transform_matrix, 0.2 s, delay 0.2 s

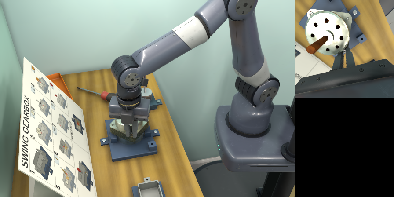R 478 184 84, -1 -1 -100, -99 16 1, 10. Base. Camera 417 885 791, 1 -77 -63, -100 0 -1
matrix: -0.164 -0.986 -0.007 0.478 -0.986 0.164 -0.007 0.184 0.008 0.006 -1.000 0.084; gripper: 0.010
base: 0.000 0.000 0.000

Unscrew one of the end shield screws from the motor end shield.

matrix: 0.532 -0.847 -0.001 0.474 -0.847 -0.532 -0.011 0.182 0.009 0.007 -1.000 0.084; gripper: 0.007
